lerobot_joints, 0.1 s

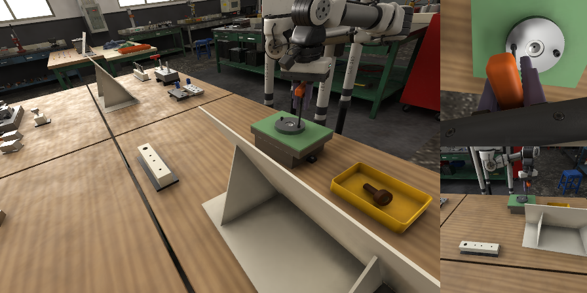R joints -104 97 73 119 -104 -101 149, 530 285 168, 0 0 -100, 24 -97 0, 17. Torso joints 627. Base. Camera 1045 574 429, -49 -66 -56, -75 65 -11
{"j1.pos": -104.3, "j2.pos": 97.1, "j3.pos": 73.0, "j4.pos": 118.7, "j5.pos": -104.4, "j6.pos": -101.3, "j7.pos": 149.3, "grip.pos": 16, "t1.pos": 626.9, "forward.pos": 0.0, "left.pos": 0.0, "turn_left.pos": 0.0}

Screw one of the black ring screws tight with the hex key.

{"j1.pos": -104.2, "j2.pos": 97.3, "j3.pos": 72.7, "j4.pos": 118.7, "j5.pos": -104.7, "j6.pos": -101.5, "j7.pos": 149.2, "grip.pos": 0, "t1.pos": 626.8, "forward.pos": -0.1, "left.pos": 0.1, "turn_left.pos": 0.0}
